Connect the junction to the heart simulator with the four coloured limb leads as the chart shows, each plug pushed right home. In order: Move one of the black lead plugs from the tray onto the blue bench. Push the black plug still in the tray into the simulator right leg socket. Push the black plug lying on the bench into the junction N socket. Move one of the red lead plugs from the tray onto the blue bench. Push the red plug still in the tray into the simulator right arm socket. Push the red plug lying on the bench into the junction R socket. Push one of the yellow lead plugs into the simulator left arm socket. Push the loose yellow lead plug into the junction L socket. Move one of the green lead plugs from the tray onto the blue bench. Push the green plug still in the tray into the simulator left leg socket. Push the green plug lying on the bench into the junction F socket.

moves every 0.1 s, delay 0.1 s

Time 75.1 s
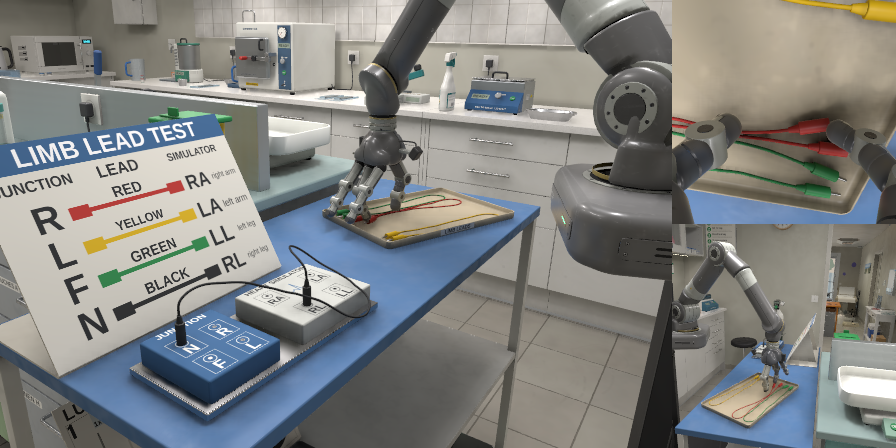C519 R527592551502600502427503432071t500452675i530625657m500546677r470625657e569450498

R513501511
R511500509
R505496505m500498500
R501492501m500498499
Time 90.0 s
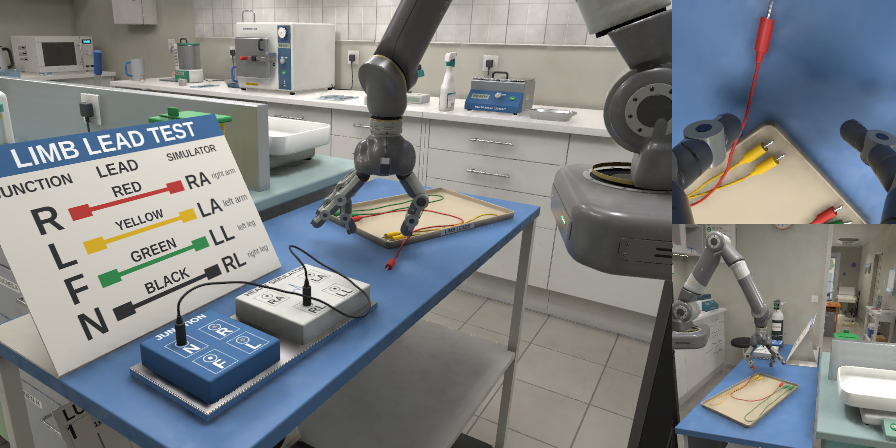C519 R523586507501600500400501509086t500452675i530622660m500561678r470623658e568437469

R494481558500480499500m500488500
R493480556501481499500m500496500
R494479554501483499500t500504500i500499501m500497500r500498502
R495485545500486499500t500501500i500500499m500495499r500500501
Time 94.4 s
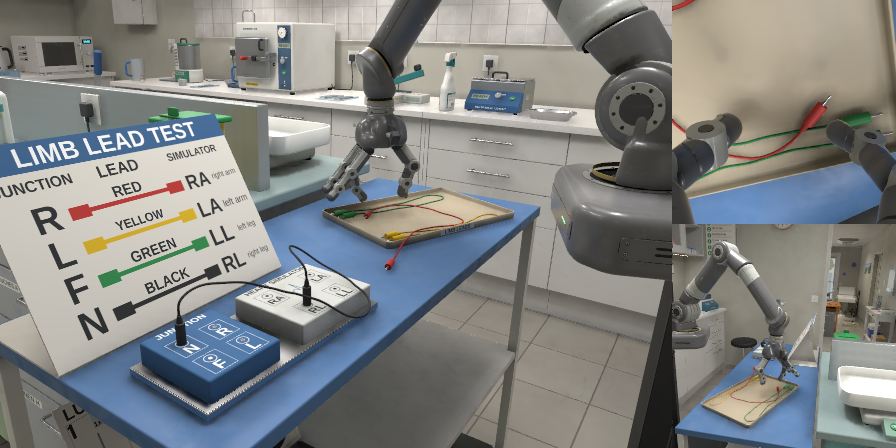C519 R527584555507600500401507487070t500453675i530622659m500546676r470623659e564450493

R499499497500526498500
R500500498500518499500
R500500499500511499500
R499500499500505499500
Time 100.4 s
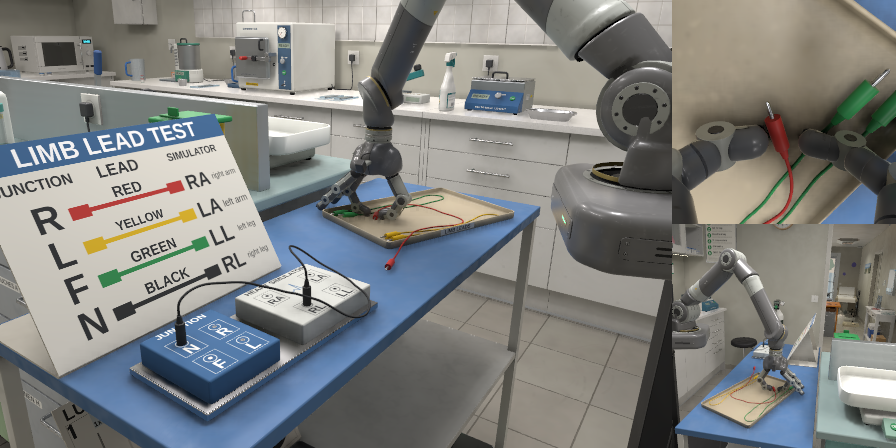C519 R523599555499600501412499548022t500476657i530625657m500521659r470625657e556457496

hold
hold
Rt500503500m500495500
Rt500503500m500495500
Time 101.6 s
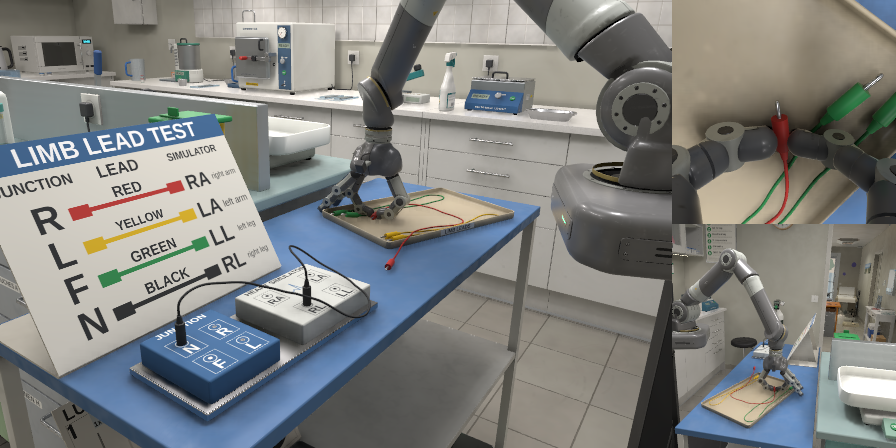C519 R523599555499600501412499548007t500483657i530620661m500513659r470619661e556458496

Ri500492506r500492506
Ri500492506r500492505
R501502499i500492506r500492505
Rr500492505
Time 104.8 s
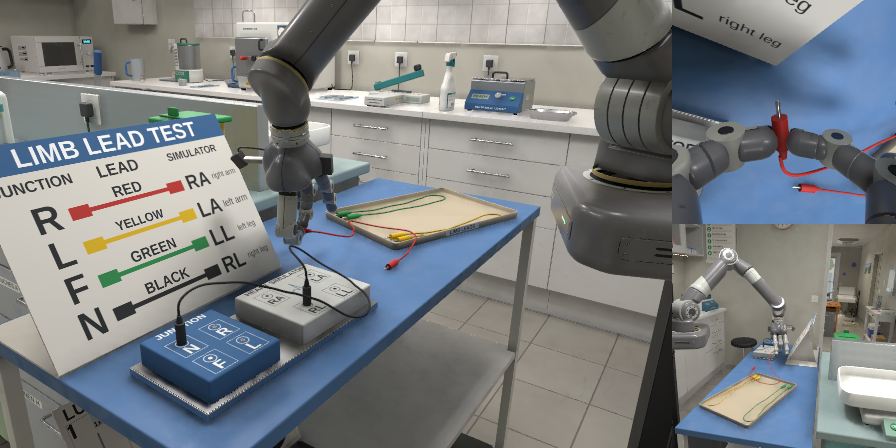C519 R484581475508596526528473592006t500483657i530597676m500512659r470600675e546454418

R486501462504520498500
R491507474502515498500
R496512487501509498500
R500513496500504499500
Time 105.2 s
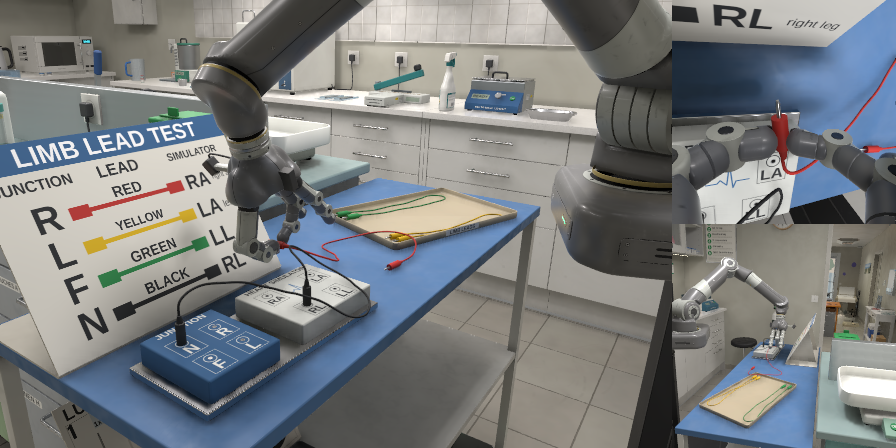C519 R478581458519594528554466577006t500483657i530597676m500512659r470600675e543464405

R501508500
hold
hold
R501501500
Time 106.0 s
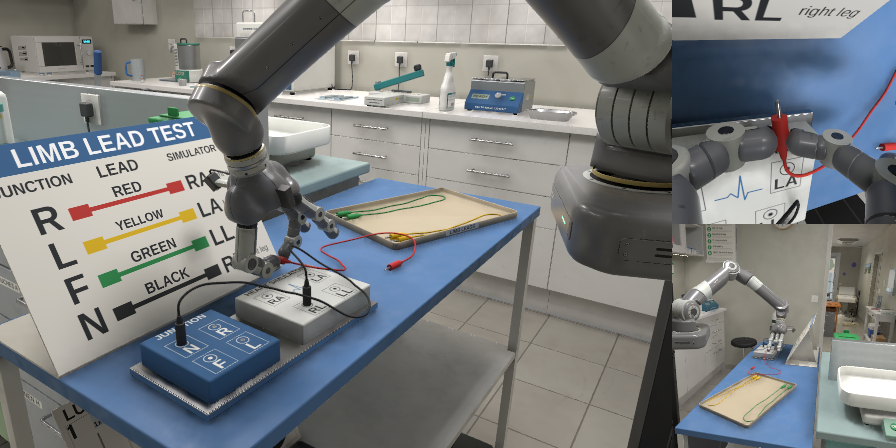C519 R480587457521594527556466575006t500483657i530597676m500512659r470600675e540468404

R503511503
R503510502
R503508502
R502507501
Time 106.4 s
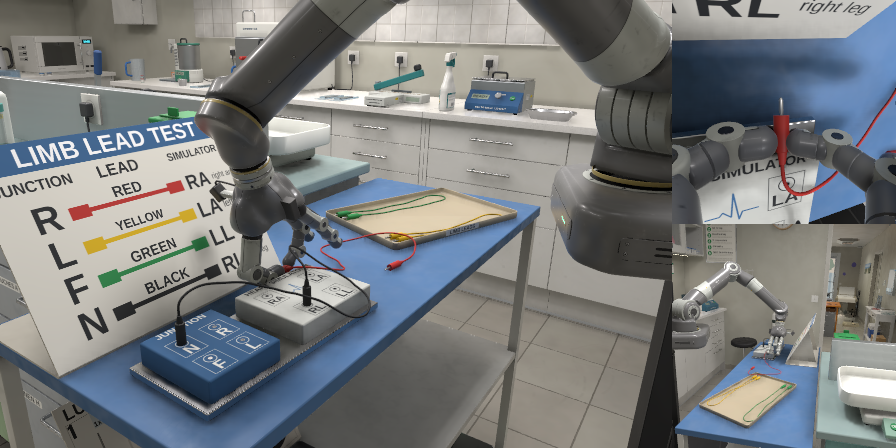C519 R481591459521594527556466575006t500483657i530597676m500512659r470600675e539469404

hold
hold
hold
R501500499t500506498i500500499m500491496r500502499
Rt500511495i500502499m500484491r500503498
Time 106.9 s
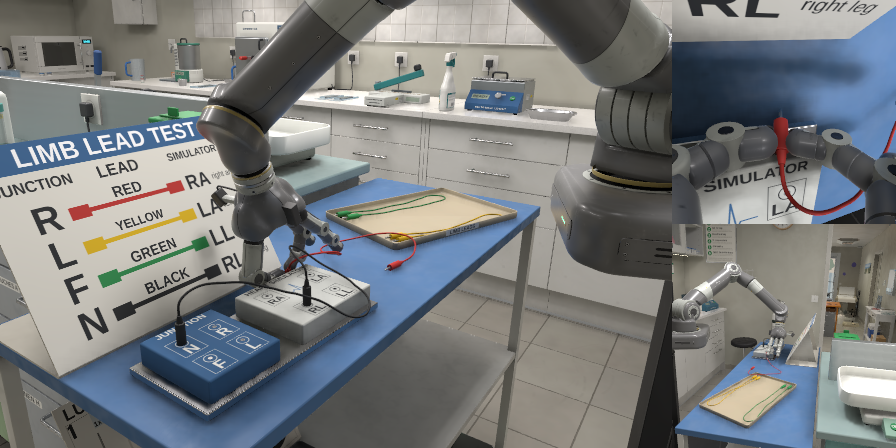C519 R481593459521594527556466575005t500483657i530597676m500512659r470600675e538470404

Rt500514493i500501499m500479487
Rt500514492i500499500r500500499
R501499499t500515492i500497501m500478486r500498501
R498494499r500496502
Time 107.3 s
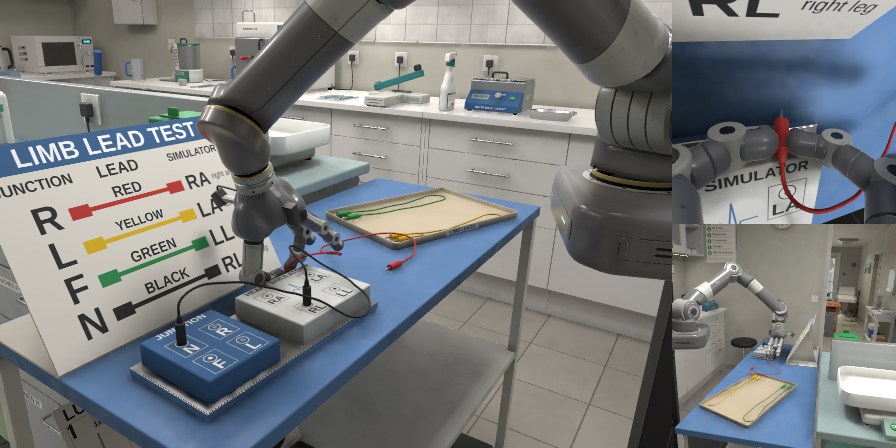C519 R481593459521594527556466575005t500484658i530597675m500512660r470602673e538470404

R494488499r500495502
R492478496t500512492i500498501m500479487
R492473491498499499500t500509495i500496502m500484491r500495502
R494474484493496497500t500506496m500489493r500496502
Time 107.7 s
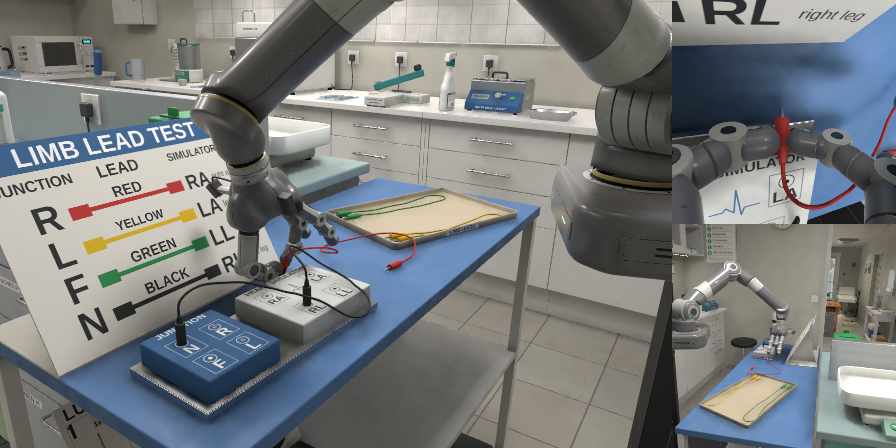C519 R479588458521594527556466575005t500484658i530596676m500512660r470596676e540468404

R497479478487494494500t500508495i500498501m500486492r500498501
R497480469481491490500t500509494i500501500m500484490
R497478464478489487500t500511494m500482489r500501499
R497478467479489487500t500512492i500501499m500480487
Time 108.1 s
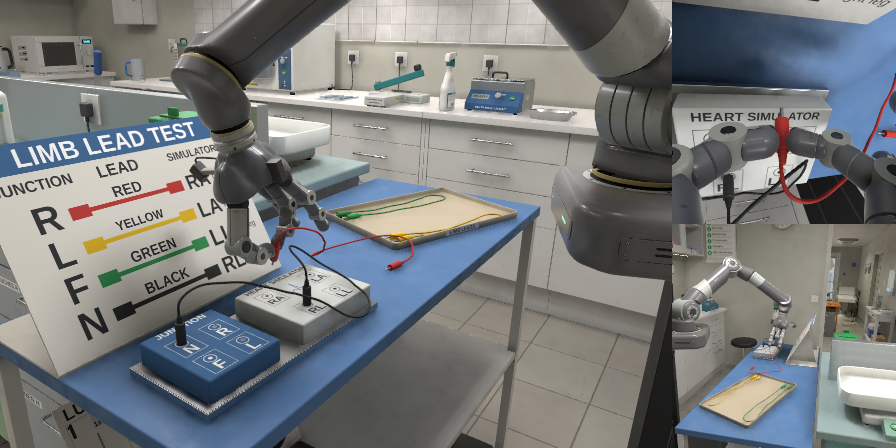C519 R477577448527595512546476586005t500484658i530593677m500512660r470593677e540463412

R497482472483491488500t500513492m500478486
R498493480488494491500t500514491m500477485
R499505488492497494500
R500516495t500515491
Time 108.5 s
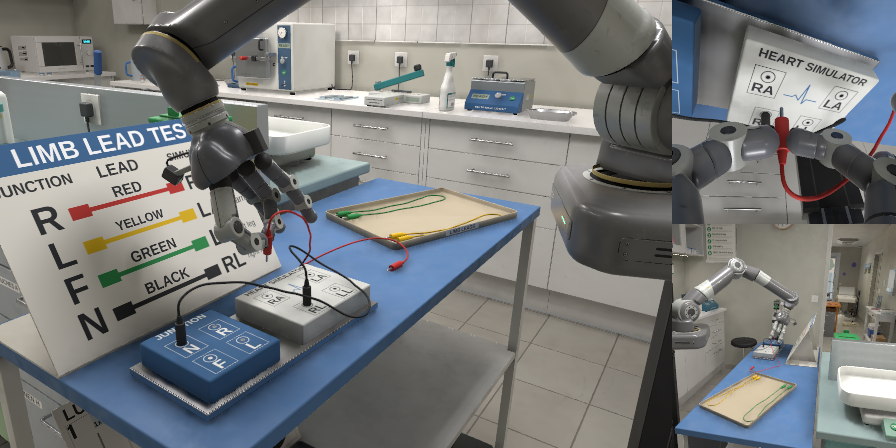C519 R476570435542591494531492595005t500484658i530594676m500512660r470594676e535465420

R500522498
R501521499
R501516500
R500509501
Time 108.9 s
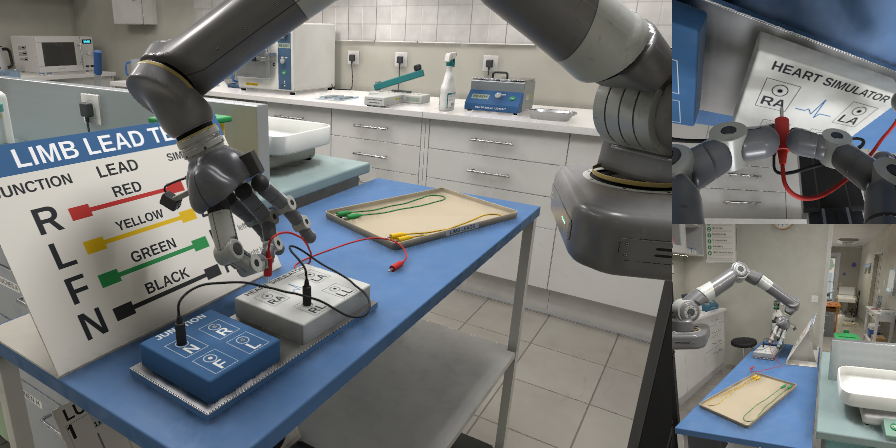C519 R477578433545589492529494595005t500484658i530594676m500512660r470594676e531470421

hold
hold
hold
R499500501499499498500
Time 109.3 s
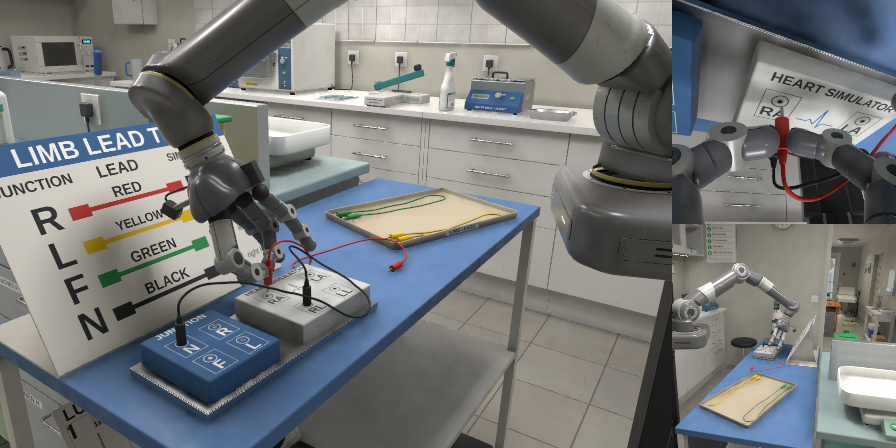C519 R477580433545589492530494595004t500484658i530594676m500512660r470594676e530471420

R498502500498498496500
R498503500498498495500
R498503499498499495500
R499503500
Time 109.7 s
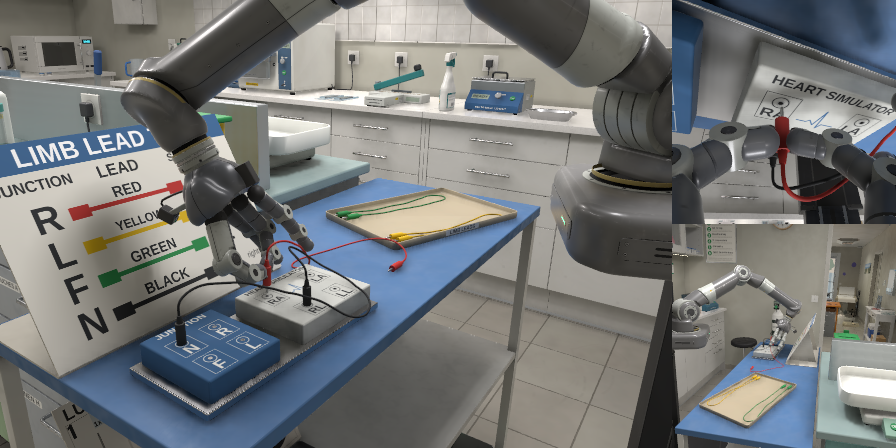C519 R476581433549587491527495596004t500484658i530594676m500512660r470594676e528475422

R500505501
R501505500
R500504499
R500503500
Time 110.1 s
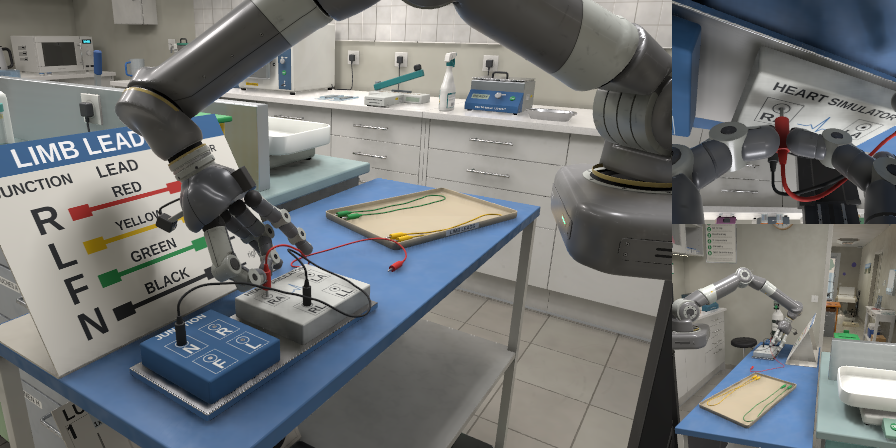C519 R476583433551585490527495596004t500484658i530594676m500512660r470594676e526477423

hold
hold
R500504500
R500506500
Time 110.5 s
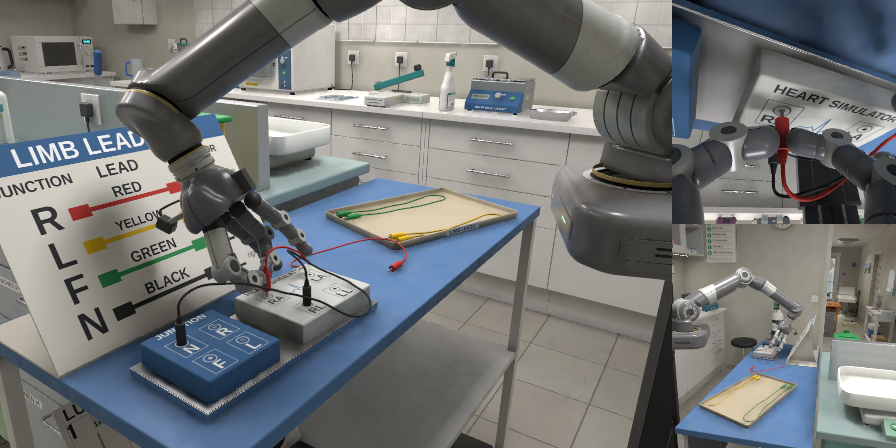C519 R476583433551585490527495596005t500484658i530594676m500512660r470594676e526478423

R500508500
R500509500
R501510500
R501511500
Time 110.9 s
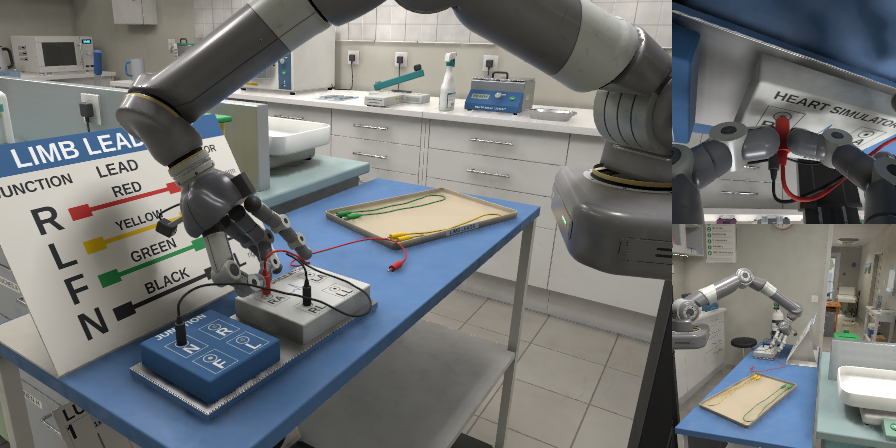C519 R476585433551585490527495596005t500484658i530594676m500512660r470594676e525479423

hold
hold
hold
R500502500i500501500m500476485r500501500
R500499500t500509494i500508496m500484490r500508496
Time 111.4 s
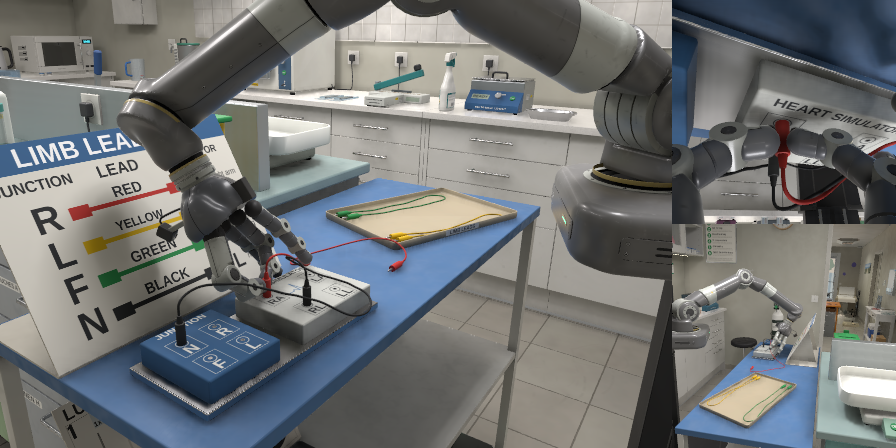C519 R476586433551585490527495596005t500484658i530594676m500512660r470594676e525479423

Rt500499498i500520489m500498496r500517491
Rt500492500i500522487m500509499r500523487
R500499500t500490501i500520486m500511500r500518489
Rt500491501i500513490m500512502r500514489
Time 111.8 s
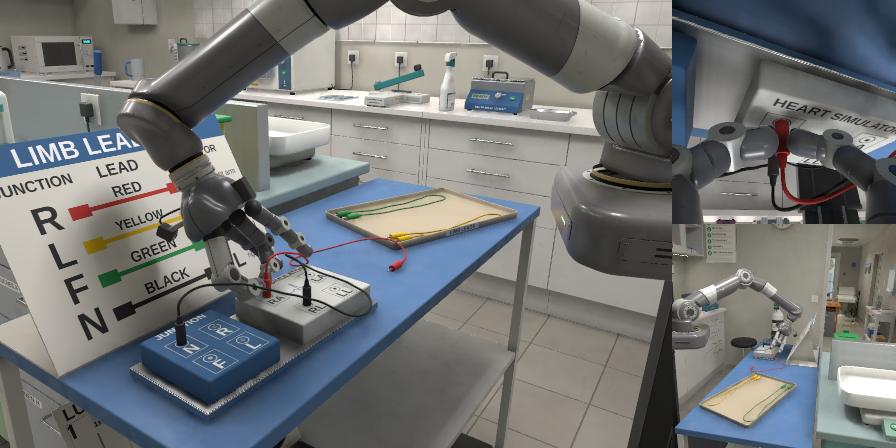C519 R476586433551585490527495596007t500483657i530611667m500513659r470610668e525479423

Rt500496500m500505501r500508493
hold
Ri500501499r500505496
Rm500499500
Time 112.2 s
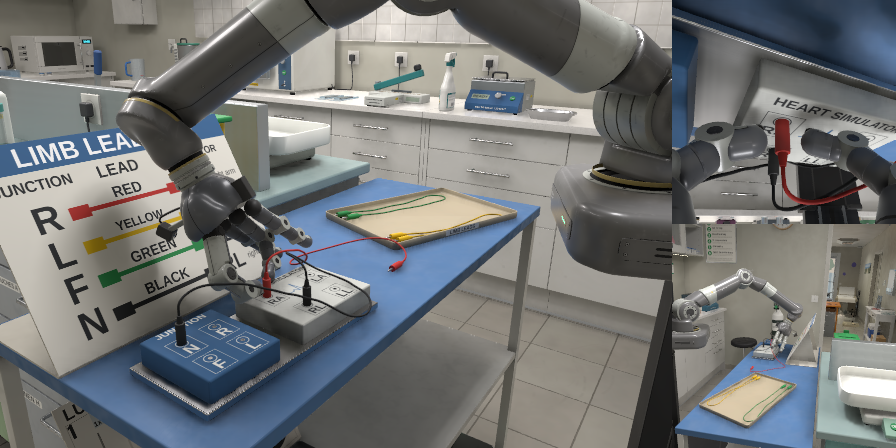C519 R476586433551585490527495596025t500475658i530624657m500523660r470621660e525479423

R500498500t500501500r500502498
R499492500t500503500i500498502m500497499r500499501
R498484501t500500501i500501500m500499500r500500499
R497474502500499500500t500501500i500499501m500497499r500498501
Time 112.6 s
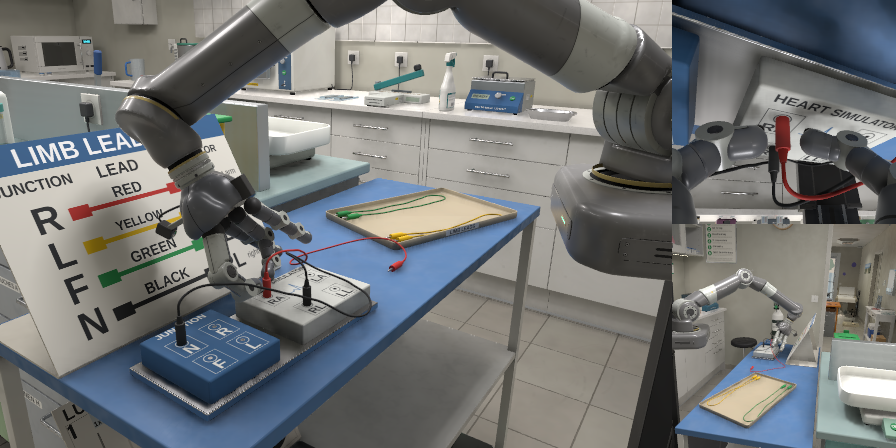C519 R475584433551585490527495596023t500476657i530624657m500522660r470624657e525478423

R497465504500498500500i500501499m500500501r500501499
R504465509501495502500m500501500r500503497
R514468516501491504500r500503497
R527472525500484506500r500505496
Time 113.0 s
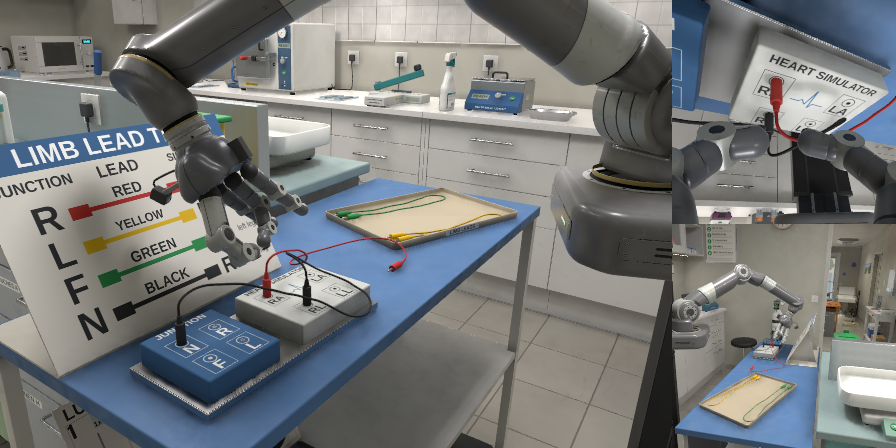C519 R475571436550586492523495597021t500477658i530623659m500521660r470621660e529471424

R536476533500479509500
R542485537500475511500r500505496
R544493537499472511500r500503497e552454505
R544503539498470512500r500501499e552460511
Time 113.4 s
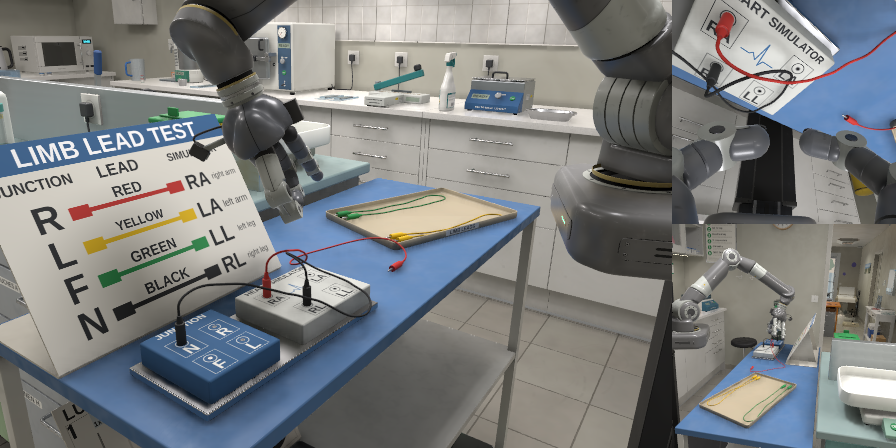C519 R489561449538592505494497600022t500477658i530623659m500522660r470624658e547450426

R544512540496469513500
R545520540494469512500
R543524538494471510500
R538526533494475508500
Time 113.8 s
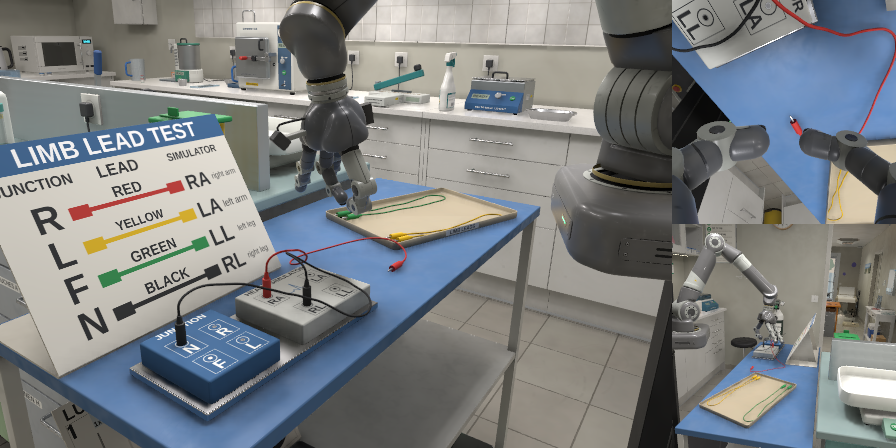C519 R508566467515598511450499587022t500477658i530623659m500522660r470625657e569434435

R533527529494479507500
R529529525495483506500
R524530522495486504500
R517528515496490503500
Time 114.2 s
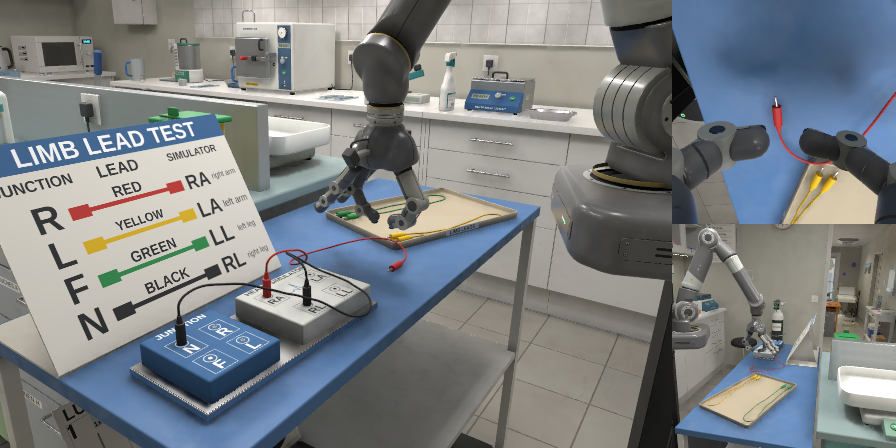C519 R522577479503600505426499567022t500477658i530623659m500522660r470625657e574431446

R508523508498495502500
R503514503
hold
R501501499500500500500
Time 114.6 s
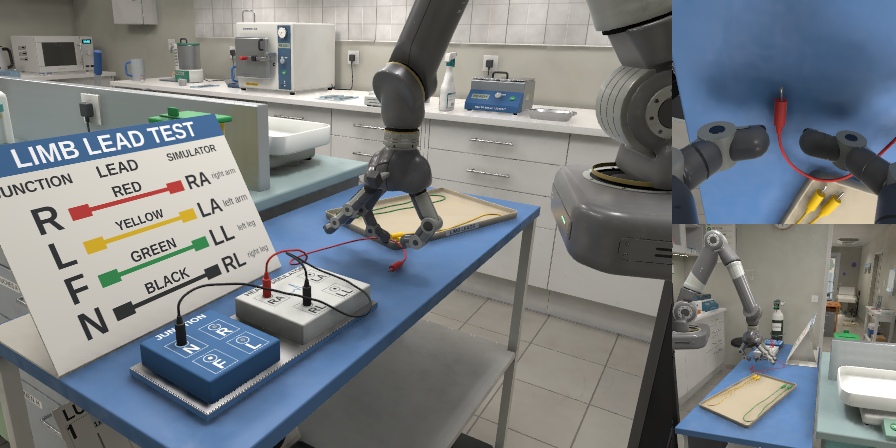C519 R528589484499600500418499557022t500477658i530623659m500522660r470625657e568434453

R500500500
hold
R500504500
R502513500
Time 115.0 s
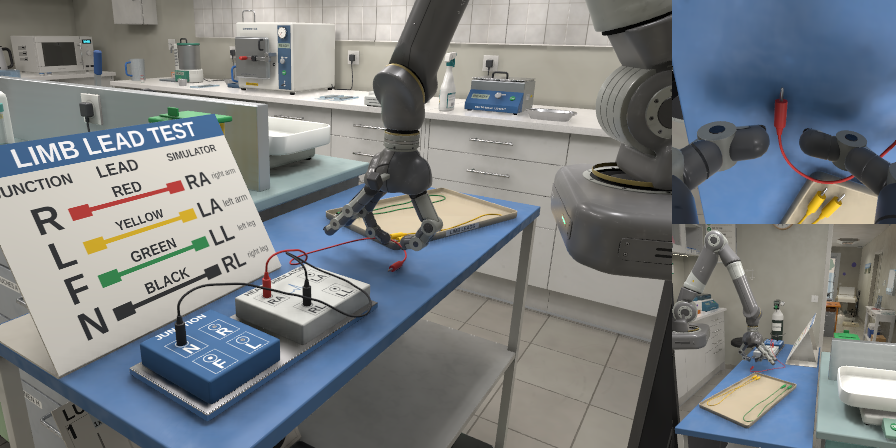C519 R528589484499600500418499557022t500477658i530623659m500522660r470625657e568434453

R502520501500501500500
R501522501
R501519500
R501514500
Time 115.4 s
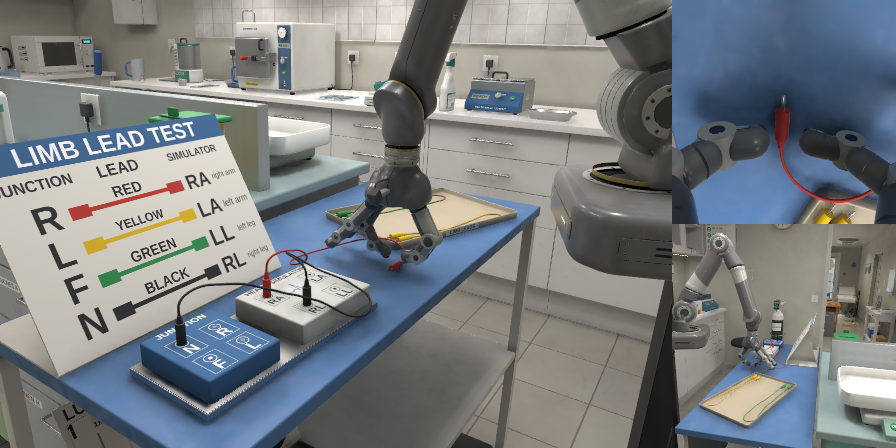C519 R528596484499600500418499558022t500477658i530623659m500522660r470625657e561438456

R501508500
hold
Rt500499501m500500501
hold
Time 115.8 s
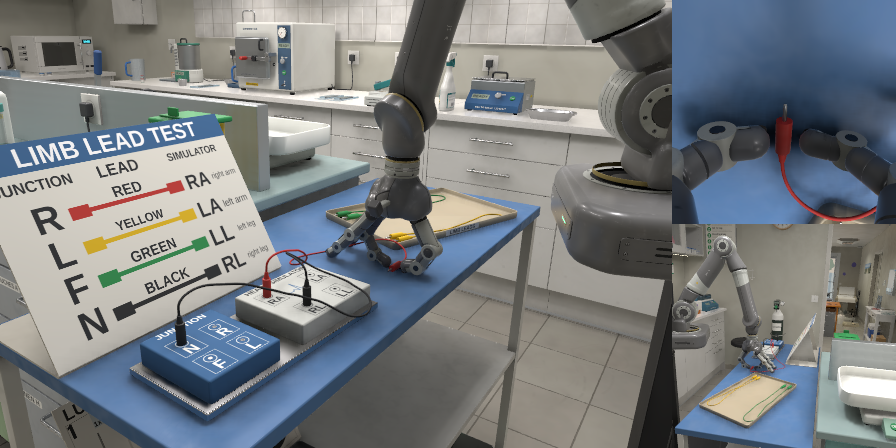C519 R528600484499600500418499558022t500477657i530623659m500522659r470625657e558440458

hold
Rt500504501i500502498m500496501
hold
Rm500495501
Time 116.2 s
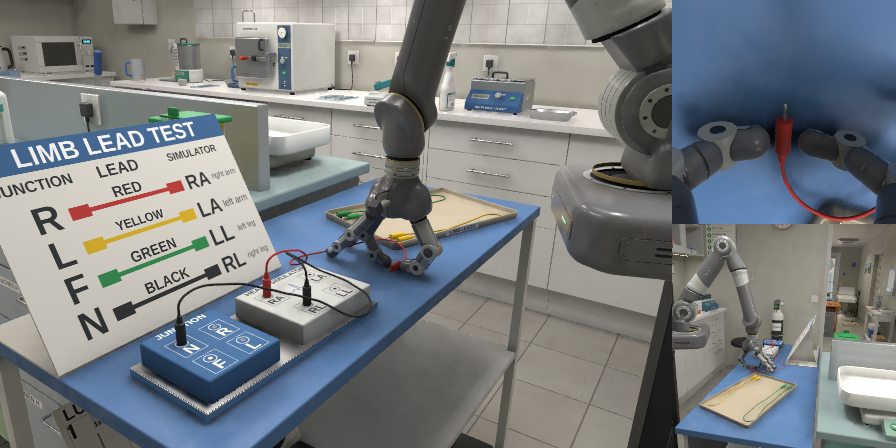C519 R529600484499600500418499558019t500478657i530623659m500520660r470625657e558440458

Rt500503500m500495500
Rt500503500m500495500
Rm500495500
Rt500503501m500496501
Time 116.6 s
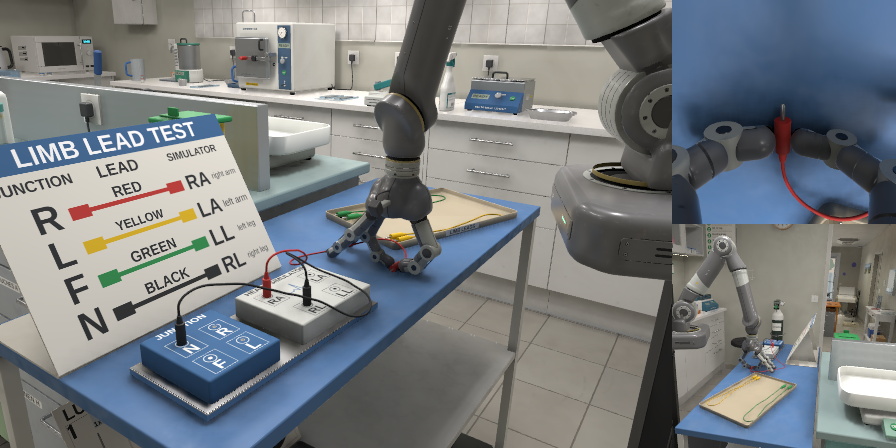C519 R529600484499600500418499558010t500482657i530622659m500515660r470625657e558440458

Rt500499500m500499500
Rt500501499i500501499m500497498r500498502
R500502500t500503499i500498502m500493497r500494505
Rt500504499i500493505m500492497r500493506
